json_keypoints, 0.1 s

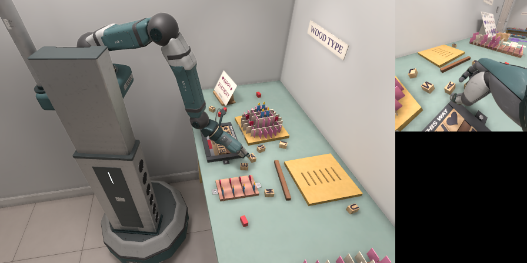R -84 -597 57, 33 -52 -79, -82 -57 3, 23, tips 15 20 124, 15 74 125, 7 44 74. Base. Camera -833 -525 824, 74 12 -66, 11 -99 -5
{"arm": {"points": [-123.4, -534.7, 151.4, -65.8, -585.0, 56.5, -101.3, -609.5, 57.7], "thumb": [15.0, 20.4, 124.1], "index": [15.1, 73.5, 125.1], "middle": [6.7, 43.6, 74.3]}, "base": [0.0, 0.0, 0.000]}

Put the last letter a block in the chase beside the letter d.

{"arm": {"points": [-123.6, -536.8, 150.5, -66.0, -587.7, 55.9, -101.2, -612.0, 57.2], "thumb": [15.1, 20.2, 124.1], "middle": [6.7, 43.7, 73.7]}, "base": [-0.1, 0.0, 0.000]}
